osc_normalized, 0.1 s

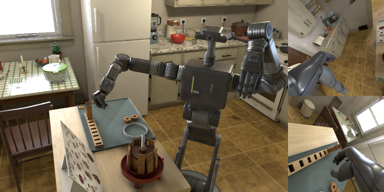R 337 -560 214, -24 8 -97, -29 -96 0, 22, tips 15 28 124, 23 65 125, 7 65 125, -10 41 66, -22 39 60. L 531 213 590, 0 0 -100, -100 0 0, 96, tips 15 12 123, 21 -106 124, 4 -106 125, -13 -107 122, -28 -104 102. Base. Camera 1484 210 999, -82 -35 -46, -40 91 3

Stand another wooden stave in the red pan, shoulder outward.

[-0.073, -0.128, -0.002, -0.003, 0.008, -0.088, 0.55, 0.000, 0.000, 0.000, 0.000, 0.000, 0.000, 0.000, 0.000, 0.000, 0.000, 0.000, 0.000, 0.000, 0.000, 0.000, 0.000, 0.000, 0.000, 0.000, 0.000, 0.000, -1.00, 0.000, 0.000, 0.000, 0.000, 0.000, 0.000, 0.000, 0.000, 0.000, 0.000, 0.000, 0.000, 0.000, 0.000, 0.000, 0.000, 0.000, 0.000]
